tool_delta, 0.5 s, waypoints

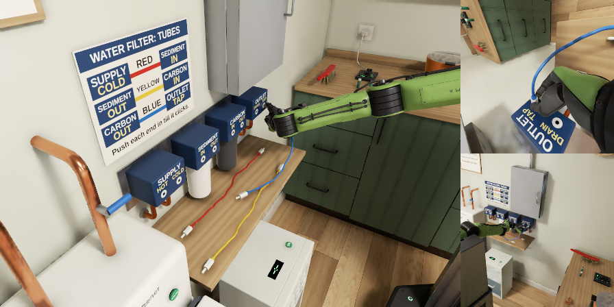R 140 517 1045, -36 -20 91, 30 90 32, 1, tips 16 36 123, 17 59 126, 7 45 62, -10 43 56. Base. Camera 701, 0 57 82, 100 1 0

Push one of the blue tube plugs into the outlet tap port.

R494494507495499506499t503536481i507461477m500500501r500500500 B500500500
